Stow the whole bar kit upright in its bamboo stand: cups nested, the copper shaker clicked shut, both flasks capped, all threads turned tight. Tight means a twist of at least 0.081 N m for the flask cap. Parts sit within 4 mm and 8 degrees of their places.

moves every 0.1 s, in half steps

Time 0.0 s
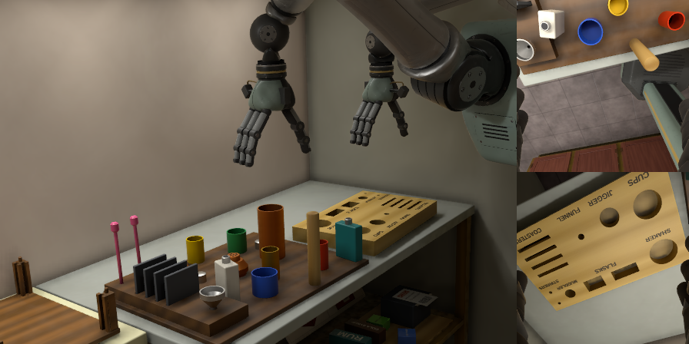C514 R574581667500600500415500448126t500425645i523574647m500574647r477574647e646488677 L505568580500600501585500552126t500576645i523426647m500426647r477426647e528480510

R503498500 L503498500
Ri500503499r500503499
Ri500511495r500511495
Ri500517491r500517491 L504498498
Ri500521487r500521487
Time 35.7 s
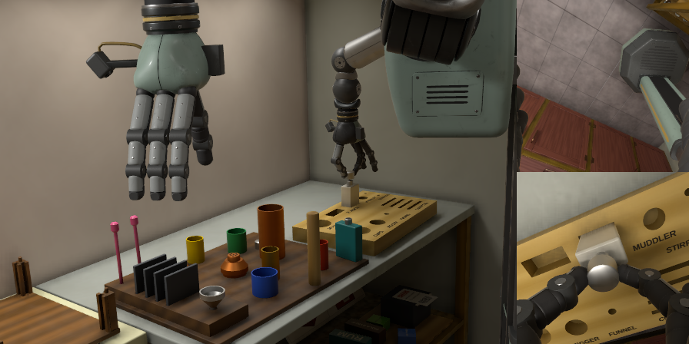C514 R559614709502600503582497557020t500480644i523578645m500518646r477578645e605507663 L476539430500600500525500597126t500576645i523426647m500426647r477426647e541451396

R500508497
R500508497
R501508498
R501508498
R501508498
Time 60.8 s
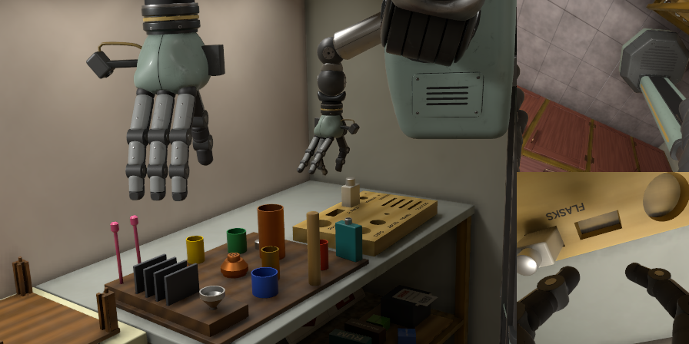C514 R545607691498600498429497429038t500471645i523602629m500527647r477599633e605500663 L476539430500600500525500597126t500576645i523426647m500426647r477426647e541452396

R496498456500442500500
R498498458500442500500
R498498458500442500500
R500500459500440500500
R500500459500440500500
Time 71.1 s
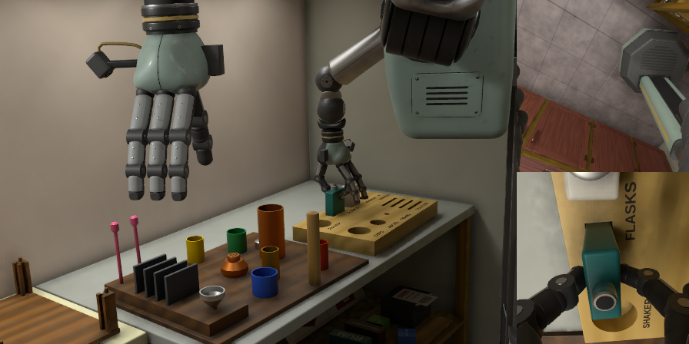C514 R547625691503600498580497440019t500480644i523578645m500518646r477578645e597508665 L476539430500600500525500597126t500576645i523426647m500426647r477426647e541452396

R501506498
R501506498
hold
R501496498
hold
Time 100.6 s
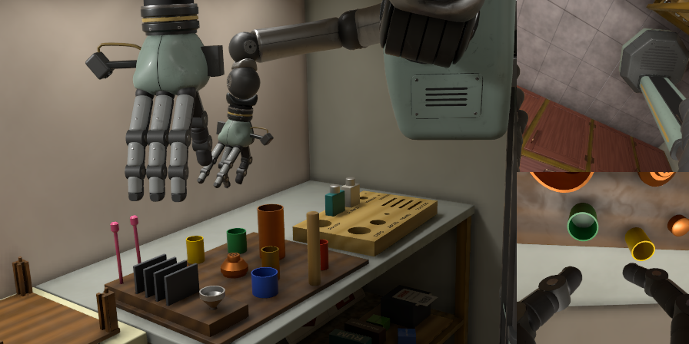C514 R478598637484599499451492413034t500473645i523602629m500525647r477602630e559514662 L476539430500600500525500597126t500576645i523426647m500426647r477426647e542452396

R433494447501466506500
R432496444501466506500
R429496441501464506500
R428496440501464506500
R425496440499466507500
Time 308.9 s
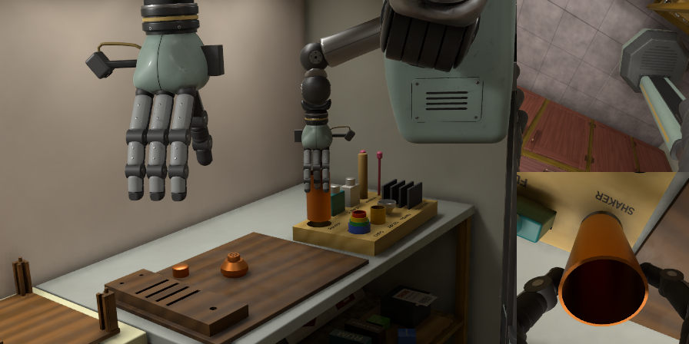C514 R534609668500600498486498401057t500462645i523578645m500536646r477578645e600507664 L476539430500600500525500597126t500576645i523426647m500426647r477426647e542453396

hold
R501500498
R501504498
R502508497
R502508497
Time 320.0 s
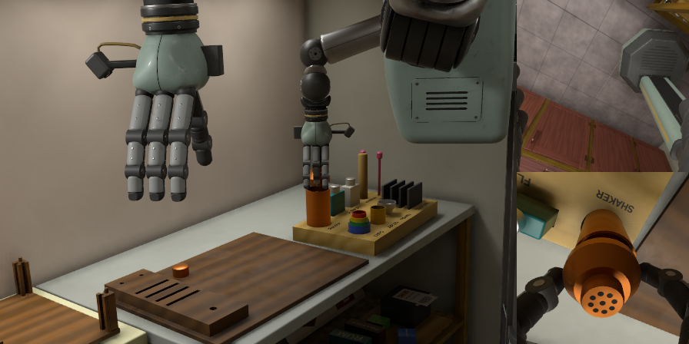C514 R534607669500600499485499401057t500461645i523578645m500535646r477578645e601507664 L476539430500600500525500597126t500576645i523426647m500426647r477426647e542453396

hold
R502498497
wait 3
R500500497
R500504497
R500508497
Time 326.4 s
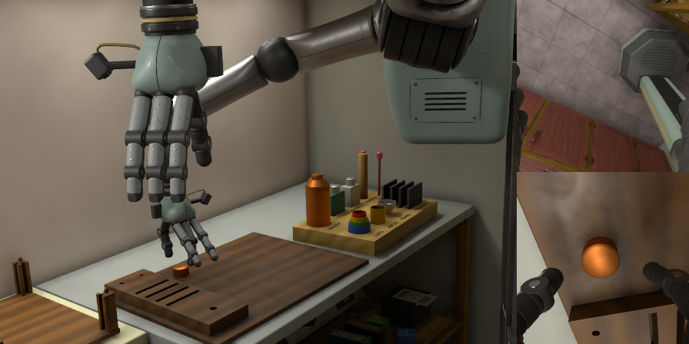C514 R448634610503600498566497425067t500457645i523603629m500542647r477603629e511527624 L476540430500600500525500597126t500576645i523426647m500426647r477426647e542453396

R503498502
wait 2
R503504502t500503500m500496500
R503508502t500505500m500495500
R504510501m500495500
R503510500t500505500m500495500
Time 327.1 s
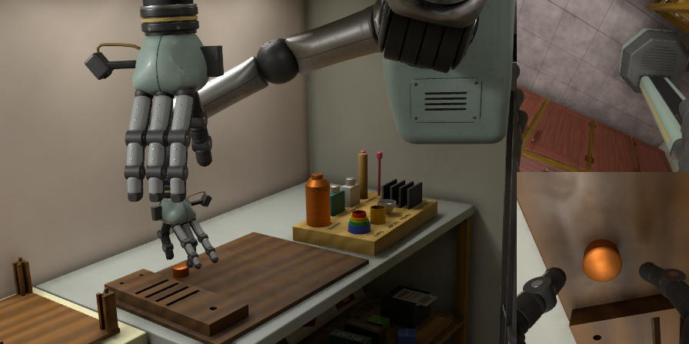C514 R448636610503600498566497425060t500460645i523603629m500538647r477603629e511528623 L476540430500600500525500597126t500576645i523426647m500426647r477426647e542453396

R503512500t500505500m500495500
R503516500t500502500m500497500
R503520502500500503500t500507499i500497503m500489498r500497503
R503522502t500502500i500499500m500499500r500500499
R503514502t500506499i500499501m500493499r500499501
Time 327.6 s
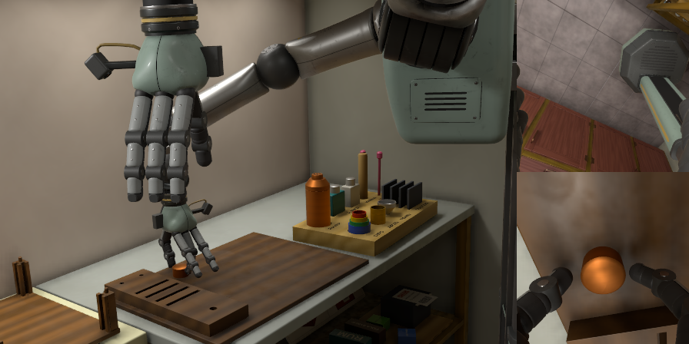C514 R448641610502600498566498425046t500466644i523602630m500529646r477602630e510531621 L476540430500600500525500597126t500576645i523426647m500426647r477426647e542453396

R503504500t500499501i500501499m500504501r500501499
Ri500504497r500503497
Ri500503497r500503497
Rt500502500m500498500r500502498
R503498502t500506500m500493500
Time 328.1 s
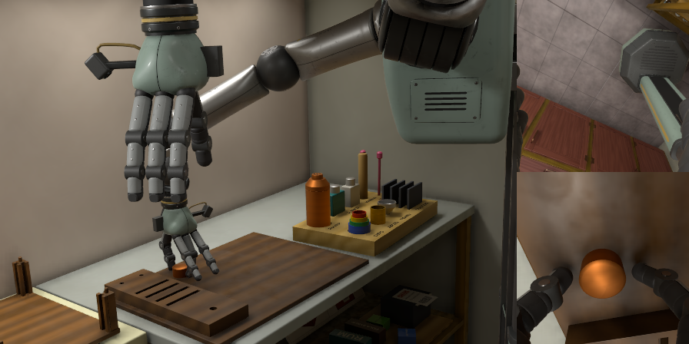C514 R448642610502600498566498425049t500465645i523603629m500532647r477600631e510531621 L476540430500600500525500597126t500576645i523426647m500426647r477426647e542453396

Rt500510500m500490500
Rt500507500m500495500
Rt500506500m500495500
Rt500503499i500499501m500496499
Rt500508497i500496504m500487496r500500499
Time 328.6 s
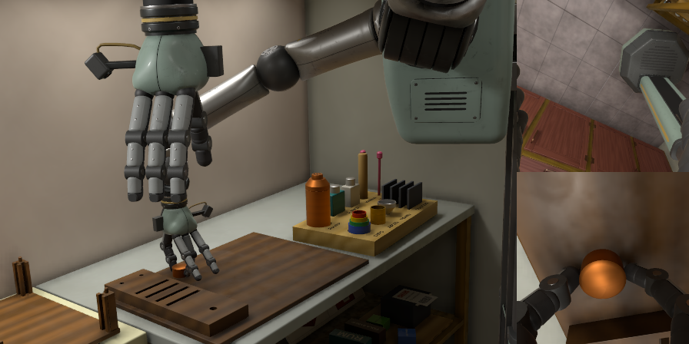C514 R448641610501600498566498425034t500473645i523603629m500525647r477600631e510531621 L476540430500600500525500597126t500576645i523426647m500426647r477426647e542453396

Rt500513496i500494505m500479493r500497503
Rt500515495i500494505m500476491r500494505
Rt500515495i500494505r500494505
Ri500494505r500494505
Ri500494505r500495504
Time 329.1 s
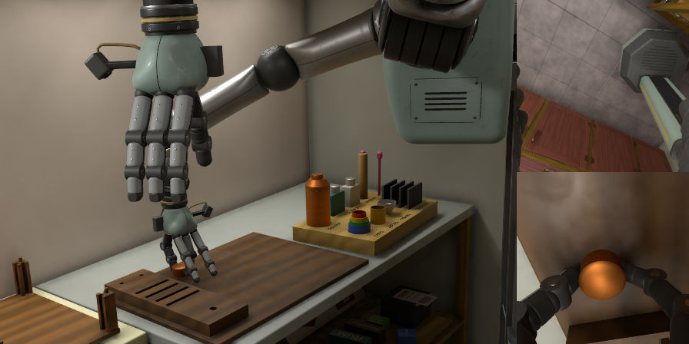C514 R448642610501600498566498425031t500474645i523594636m500523646r477592638e510531621 L476540430500600500525500597126t500576645i523426647m500426647r477426647e542453396

Ri500494505
R504494501
R511480506
R522464515
R543454529500502500500r500499501
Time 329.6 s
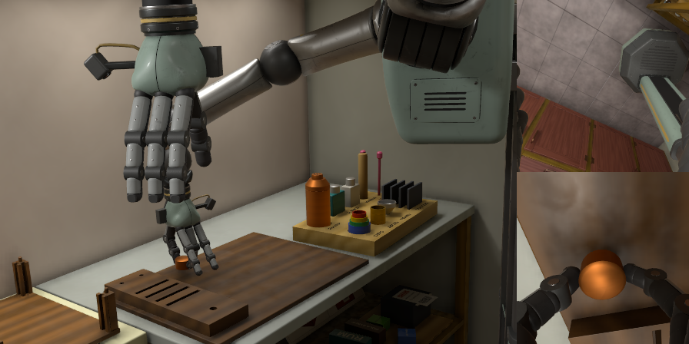C514 R451636612501600498566498425031t500474645i523588641m500523646r477590640e512529626 L476540429500600500525500597126t500576645i523426647m500426647r477426647e542453396

R563446543500504503500
R577444551499504504500
R582446555499504504500
R580448553501504506500
R580448553499504507500e587466567
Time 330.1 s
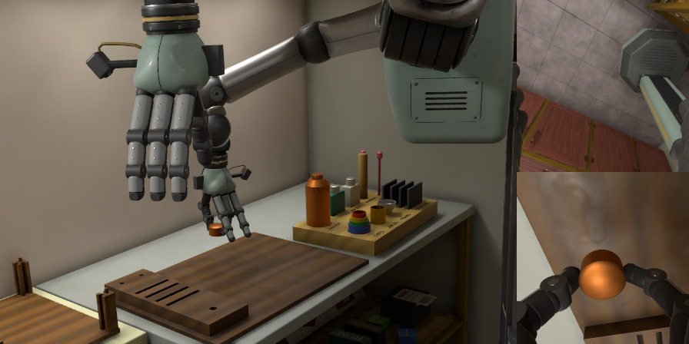C514 R472622626496600499563502422031t500474645i523588641m500523646r477587641e534520650 L476539430500600500525500597126t500576645i523426647m500426647r477426647e542453396

R580450553499504507500e594466559
R583450553499506507500e606470553
R583452553499506507500e606472543
R583452556499506507500
R582454555499504504500
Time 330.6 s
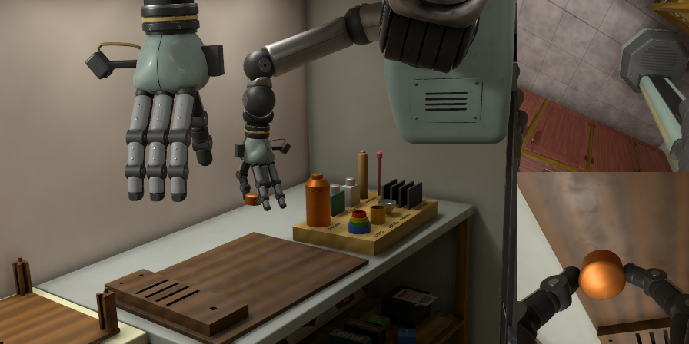C514 R494608641489599499558506419031t500474645i523588641m500523646r477587641e564511664 L476539430500600500525500597126t500576645i523426647m500426647r477426647e542453396

R583456556499504504500
R582458555499506502500
R583456556498506499500
R585458554499506492500
R583464556500506484500
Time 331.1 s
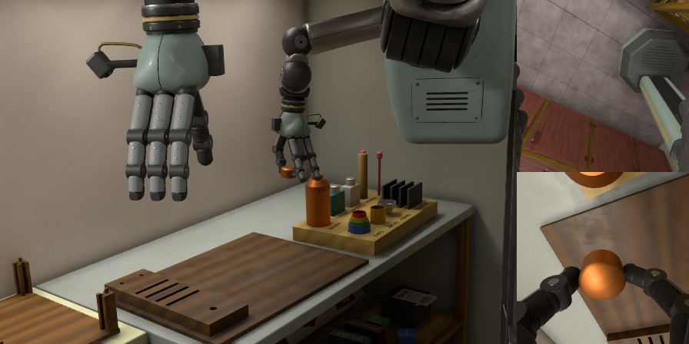C514 R517597657491600499554504416031t500474645i523588641m500523646r477587641e591507666 L476539430500600500525500597126t500576645i523426647m500426647r477426647e542453396

R582476555499504482500
R576488553498504483500
R562502541499502489500
R543512526501502493500
R523510513
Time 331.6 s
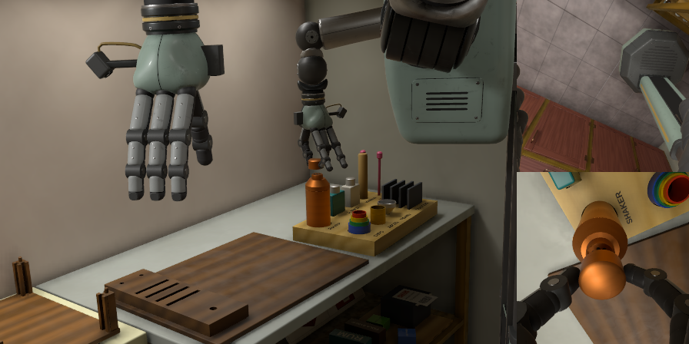C514 R533596668502600498552497415031t500474645i523588641m500523646r477587641e601506664 L476539430500600500525500597126t500576645i523426647m500426647r477426647e542453396

R508502503
R501498498
hold
hold
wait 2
R501498496
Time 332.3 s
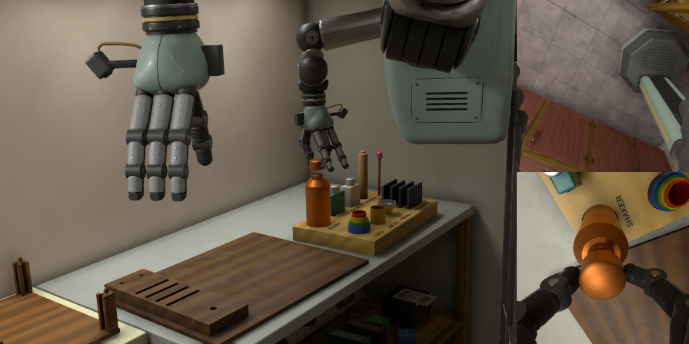C514 R533597668502600498552497415031t500474645i523588641m500523646r477587641e601506664 L476539430500600500525500597126t500576645i523426647m500426647r477426647e542453396

hold
hold
hold
R503500500
R503506500
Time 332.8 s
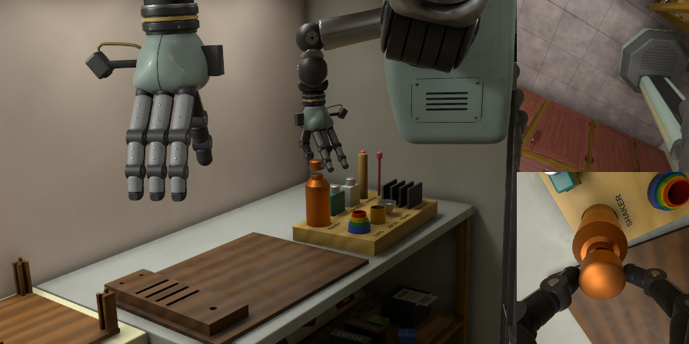C514 R533597668502600498552497415031t500474645i523588641m500523646r477587641e601506664 L476539430500600500525500597126t500576645i523426647m500426647r477426647e542453396

R503508500
R500508500
R500508500
R503510500
R503510500
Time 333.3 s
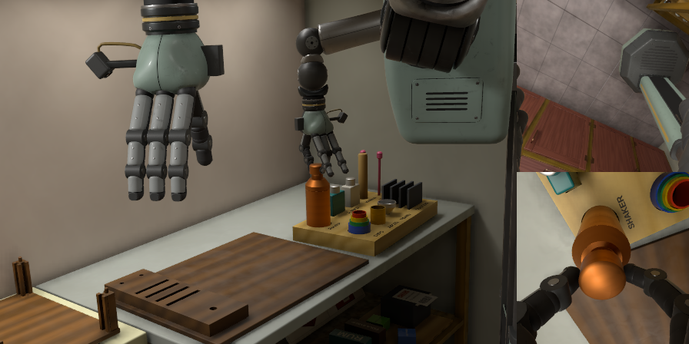C514 R533600668502600498552497415031t500474645i523588641m500523646r477587641e600507664 L476539430500600500525500597126t500576645i523426647m500426647r477426647e542453396

R501508498
R501508498
R503510500
R503510500
R501508498
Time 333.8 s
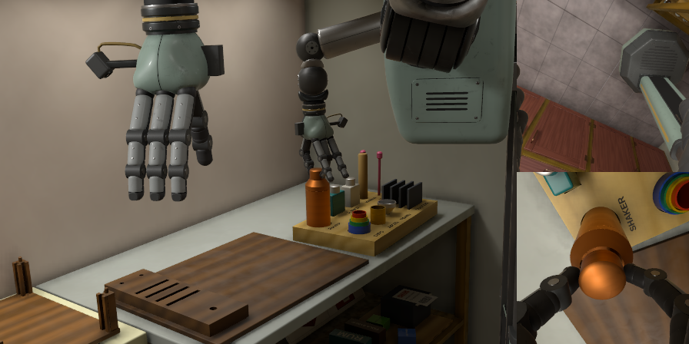C514 R533603668502600498552497415031t500474645i523588641m500523646r477587641e600507664 L476539430500600500525500597126t500576645i523426647m500426647r477426647e542453396

R501506498
R501498498
hold
hold
hold
hold
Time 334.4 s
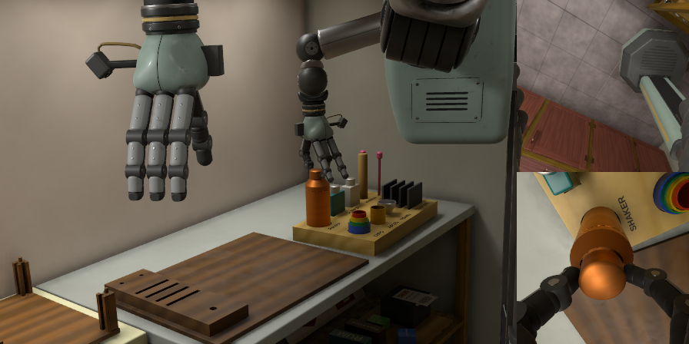C514 R533603668502600498552497415031t500474644i523588641m500523646r477587641e599507664 L476539430500600500525500597126t500576645i523426647m500426647r477426647e542453396

hold
Rt500513496i500501499m500479492
R503498500502502501500t500506499i500501500m500490498
Rt500499500m500500501r500501500
Ri500501499m500501500
R501498498t500499500
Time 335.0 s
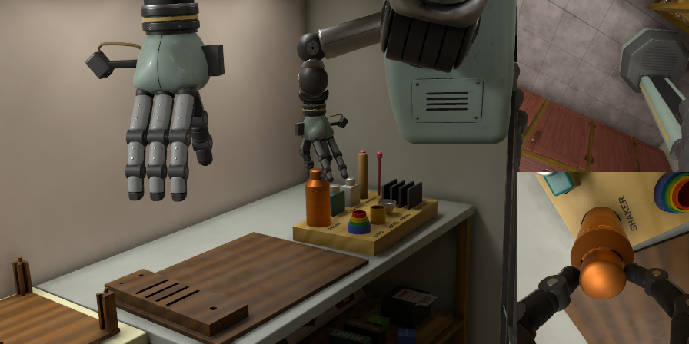C514 R533603668502600499551498414035t500472645i523587641m500525647r477587641e600507664 L476539430500600500525500597126t500576645i523426647m500426647r477426647e542453396

R501492498m500500499
R501480498t500498500m500501500r500499501
R504470495502498501500t500496500m500503500r500500501
R511468483r500499501
R518472471502498501500t500498500i500504498m500503500r500505497
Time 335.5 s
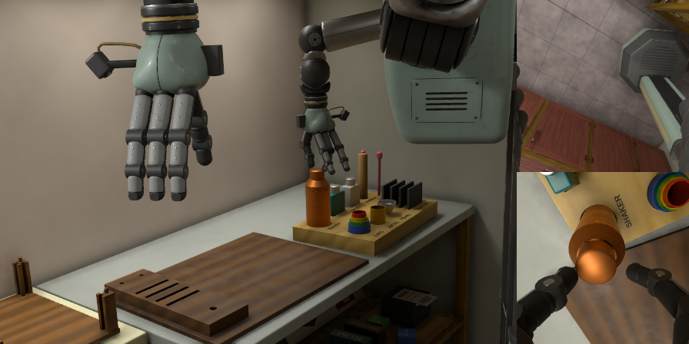C514 R534597666501600499552499415041t500469645i523587641m500528647r477587641e602506664 L476539430500600500525500597126t500576645i523426647m500426647r477426647e542453396

R520484465502500501500i500510493m500502500r500510493
R517496465i500511492r500508494
R513502477m500501500r500511491
Ri500507494
Rr500508493
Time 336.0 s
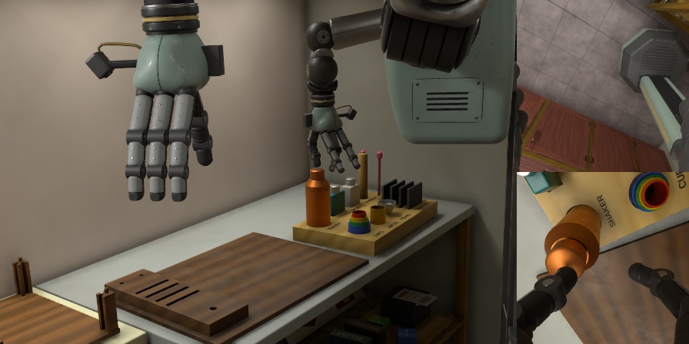C514 R537596660501600500552500415043t500469645i523600632m500529647r477596635e606506663 L476539430500600500525500597126t500576645i523426647m500426647r477426647e542453396

R500498500i500504497r500507494
hold
Rr500503497
R501500498502500501500r500503497
R501506498i500502498r500503497
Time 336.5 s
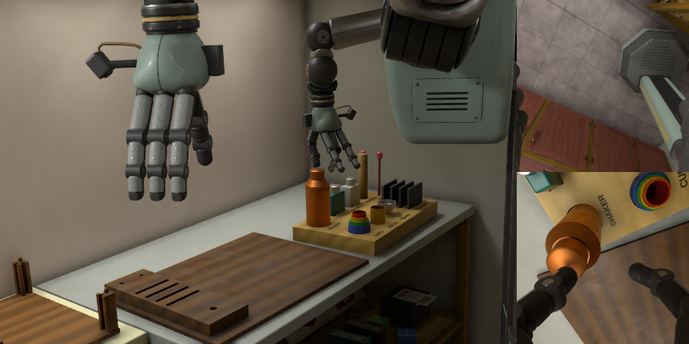C514 R537596660500600500552500415043t500469645i523601631m500530647r477599633e606506663 L476539430500600500525500597126t500576645i523426647m500426647r477426647e542453396

R501510498r500503498
R500510500
R500510500r500503497
R501512498t500499500
R502516497t500498501
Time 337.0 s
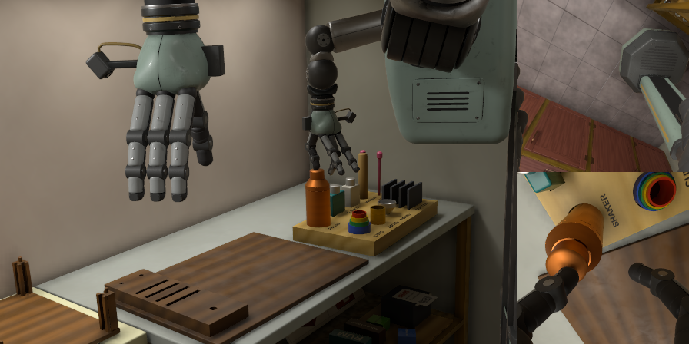C514 R536598661499600502552502414042t500470644i523601631m500530647r477602629e606506663 L476539430500600500525500597126t500576645i523426647m500426647r477426647e541453396

R504520498t500497501
R504522498
R503526500t500497502
R503528500
R506532499t500496503
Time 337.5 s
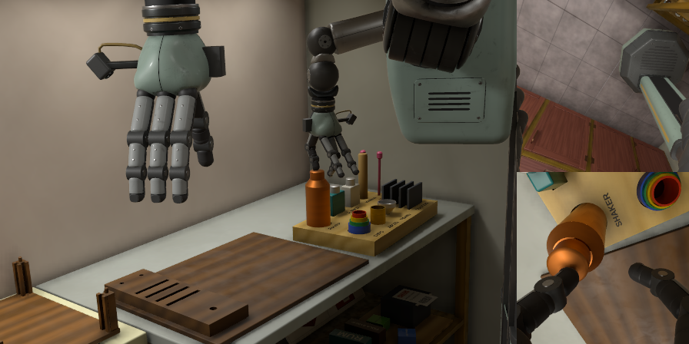C514 R536599661498600504551504414041t500471643i523601631m500530647r477603629e606506663 L477540429499600501525500597126t500576645i523426647m500426647r477426647e541453396

R507536498t500495503
R498504506500500500500
Rt500495504 L498498509
R498506506t500497502
Rt500500501
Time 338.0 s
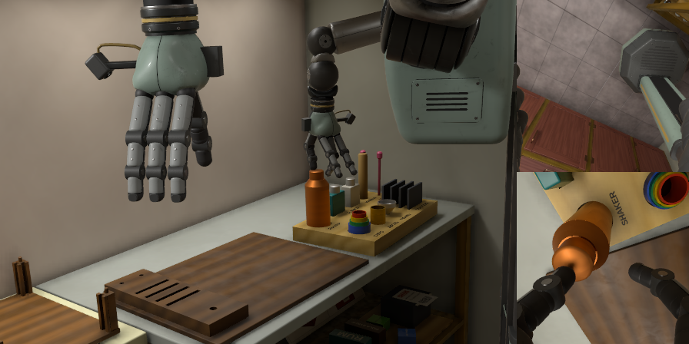C514 R535599662497600506551507414044t500467646i523601631m500530647r477603629e607506663 L476540430500600500525500597126t500576645i523426647m500426647r477426647e541453396

hold
Rt500499500
Rt500500499
R503504500m500501500
R500490503502500501500t500496500m500504500
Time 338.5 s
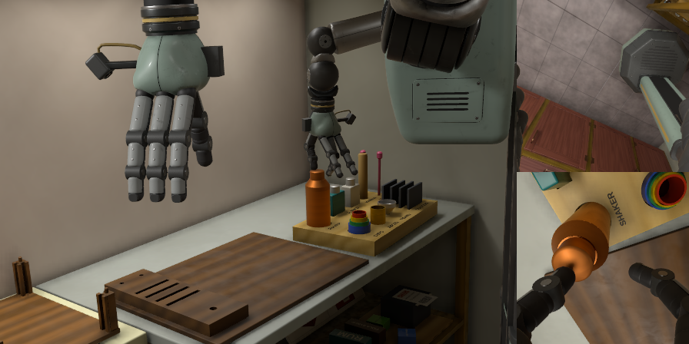C514 R536599662497600505551506414045t500467645i523601631m500530647r477603629e606506663 L476540430500600500525500597126t500576645i523426647m500426647r477426647e541453396

R496472505508500506500t500492500m500508500
R500448497508500506500t500490500m500510500
R510430485t500489500m500512500
R516432474t500491500m500510500e514476496 Le498500499
R519446469e511460493
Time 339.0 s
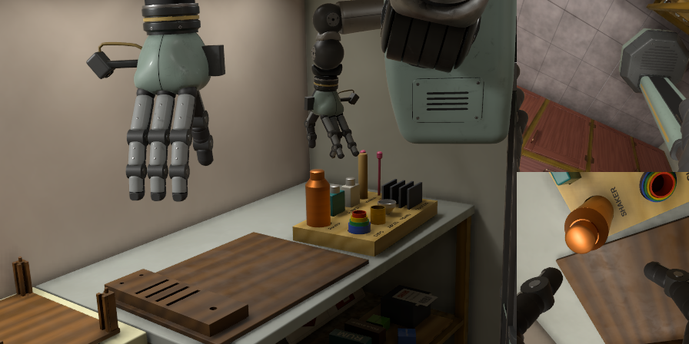C514 R537584659494599510551511415071t500455645i523601630m500544647r477603629e611503661 L476539430499600500525500597126t500576645i523426647m500426647r477426647e542453396

R522458466m500503500e513456493
R519464467e509464492
R516474474e512478494
R510486487e508488496
R505496497
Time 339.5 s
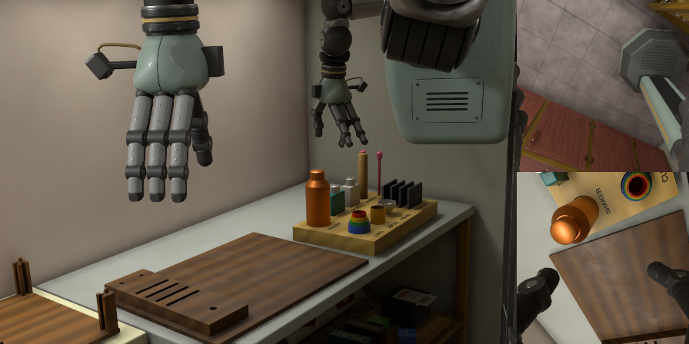C514 R540577652494599510551511415074t500453645i523601630m500545647r477603629e614495659 L476540430500600500525500597126t500576645i523426647m500426647r477426647e541454396

hold
hold
hold
hold
hold
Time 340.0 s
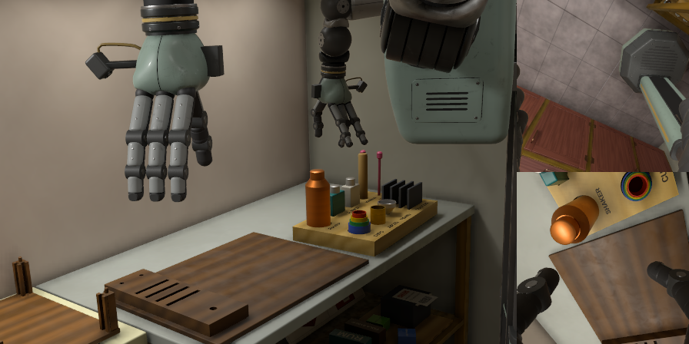C514 R540577653494599509551511415074t500453645i523601630m500545647r477603629e614495659 L476540430500600500525500597126t500576645i523426647m500426647r477426647e541453396

hold
hold
hold
hold
hold
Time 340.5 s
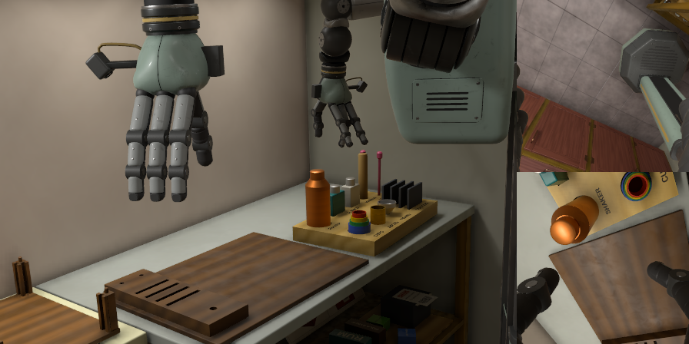C514 R540577653494599509551511415074t500453645i523601630m500545647r477603629e614495659 L476540430500600500525500597126t500576645i523426647m500426647r477426647e541454396

done
